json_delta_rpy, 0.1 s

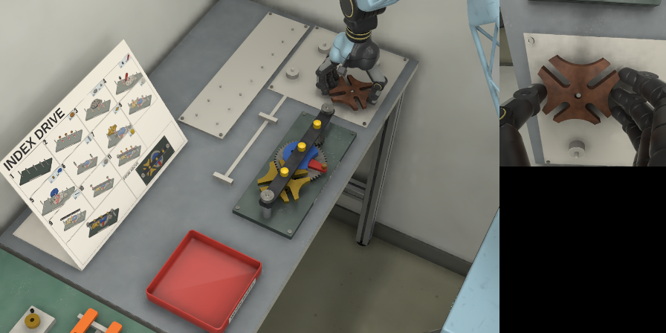R 623 -354 23, 0 0 -100, 100 2 0, 89, tips 0 -62 176, 30 55 178, 0 51 178, -30 55 178. Base. Camera 154 940 1371, 32 -54 -78, -86 -51 0

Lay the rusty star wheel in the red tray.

{"arm": {"grip": 0.55, "thumb": {"thumb_x": 0.0, "thumb_y": 2.3, "thumb_z": 0.0}, "middle": {"middle_x": 0.0, "middle_y": -4.3, "middle_z": 0.0}}}
